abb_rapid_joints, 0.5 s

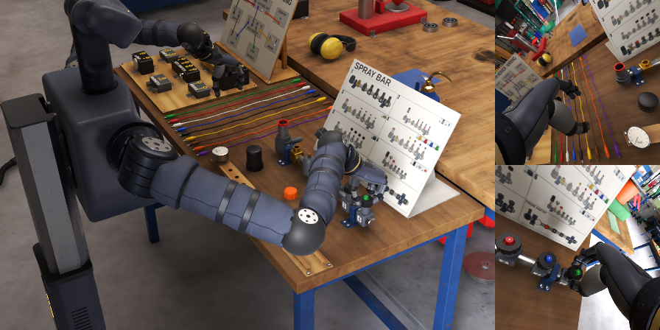R joints 63 44 -70 98 40 -73 60, 618 -216 951, 0 0 -100, 99 -11 0, 25, tips 15 26 124, 24 66 125, 6 66 125, -10 43 56, -22 41 51. L joints 93 76 -91 124 60 -73 63, 497 328 1061, 0 0 -100, -98 -18 0, 60, tips 15 -9 124, 24 -84 125, 6 -85 126, -10 -40 66, -21 -39 60. Torso joints 741. Base. Camera -231 -1348 1985, 35 76 -55, 89 -45 -5
T_ROB_R: MoveAbsJ [63.4,44.3,-70.0,97.5,40.1,-73.0,59.9], vmax, fine, tool0;
T_ROB_R: g_MoveTo 25.2;
T_ROB_R: Set_thumb [14.6,25.5,124.2];
T_ROB_R: Set_index [24.3,65.7,125.3];
T_ROB_R: Set_middle [6.0,65.7,125.4];
T_ROB_R: Set_ring [-9.8,43.0,55.9];
T_ROB_R: Set_little [-21.9,41.4,51.4];
T_ROB_L: MoveAbsJ [93.4,76.1,-90.7,124.2,59.5,-73.1,63.2], vmax, fine, tool0;
T_ROB_L: g_MoveTo 60.4;
T_ROB_L: Set_thumb [14.7,-9.0,124.4];
T_ROB_L: Set_index [23.9,-84.0,125.4];
T_ROB_L: Set_middle [5.9,-84.6,125.5];
T_ROB_L: Set_ring [-10.3,-40.2,66.2];
T_ROB_L: Set_little [-21.2,-39.5,59.8];
Set_torso [740.6];
Set_base [0.0,0.0,0.0];

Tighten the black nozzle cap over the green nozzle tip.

T_ROB_R: MoveAbsJ [63.8,38.0,-70.0,95.3,33.2,-89.4,81.5], vmax, fine, tool0;
T_ROB_R: g_MoveTo 9.8;
T_ROB_R: Set_thumb [20.4,48.7,117.0];
T_ROB_R: Set_index [21.9,53.2,121.5];
T_ROB_R: Set_middle [5.6,54.2,120.4];
T_ROB_R: Set_ring [-9.9,43.2,55.8];
T_ROB_R: Set_little [-21.5,41.5,51.3];
T_ROB_L: MoveAbsJ [93.5,76.0,-90.7,124.4,59.5,-73.3,63.3], vmax, fine, tool0;
T_ROB_L: g_MoveTo 60.1;
T_ROB_L: Set_index [23.9,-84.2,125.4];
T_ROB_L: Set_middle [5.9,-84.7,125.5];
T_ROB_L: Set_ring [-10.3,-40.2,66.1];
T_ROB_L: Set_little [-21.7,-39.3,59.2];
Set_base [-0.1,0.0,0.0];
